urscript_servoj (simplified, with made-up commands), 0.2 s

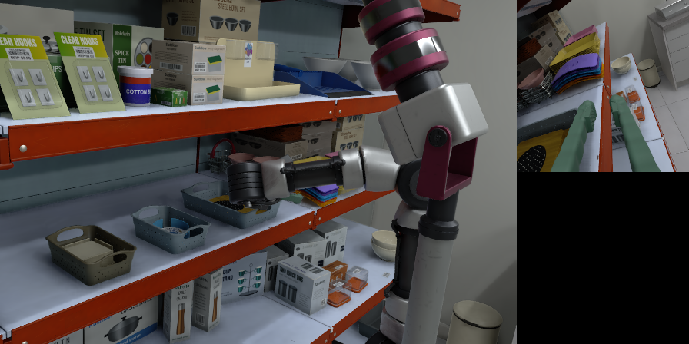R joints -69 -6 -36 108 111 -106 128, 390 -69 1328, 19 -93 -33, -96 -10 -26, 18. Torso joints 139. Camera -253 906 1691, 59 -77 -26, -78 -62 8
servoj([-1.2051, -0.0981, -0.6241, 1.8843, 1.9397, -1.8506, 2.2258])
rq_move(207)
set_torso([0.139])

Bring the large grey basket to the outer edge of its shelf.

servoj([-1.2022, -0.0996, -0.6191, 1.8849, 1.9458, -1.8641, 2.2277])
